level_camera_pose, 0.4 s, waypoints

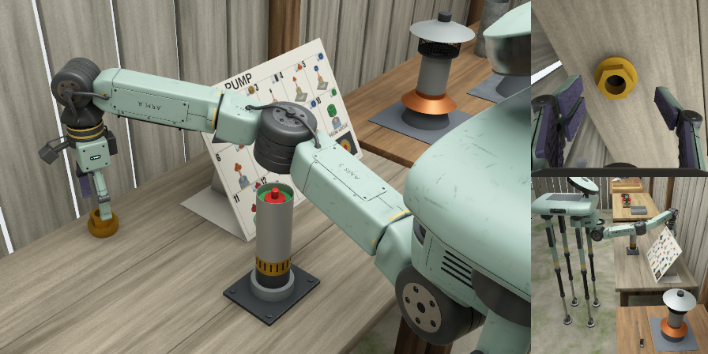R -310 664 902, 0 100 0, 49 0 -87, 78. Base. Camera 740, 1 56 83, 100 -2 0
R423666475500600500549500413078 B500500500

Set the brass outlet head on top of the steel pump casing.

R422677477500600500568500427078
